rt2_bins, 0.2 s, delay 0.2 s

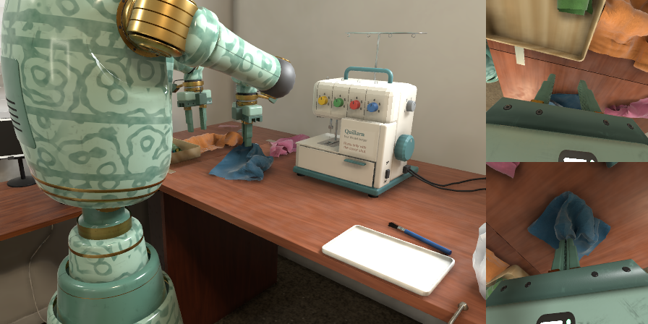R 475 61 92, 1 -1 -100, -14 -99 1, 2. L 399 242 116, 1 -11 -99, 99 17 -1, 45. Base. Camera -243 -908 416, 56 77 -31, 81 -59 0

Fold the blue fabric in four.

0 125 119 132 128 129 157 245 136 124 127 133 130 128 166 128 128 128
